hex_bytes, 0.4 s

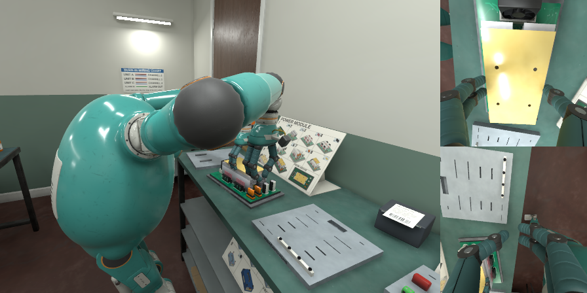R 120 260 557, 0 100 1, -84 0 -55, 15, tips 0 -16 145, 12 15 147, -12 15 146. L 112 372 901, 2 100 -5, 83 1 56, 93, tips 0 58 145, 12 -53 146, -12 -53 147. Base. Camera 482, 1 31 95, 100 -2 0

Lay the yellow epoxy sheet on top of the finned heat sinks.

800800800800800800E298008008008008008008008008007F98007668008008002BB8008408008007AD8018007AE801800800800
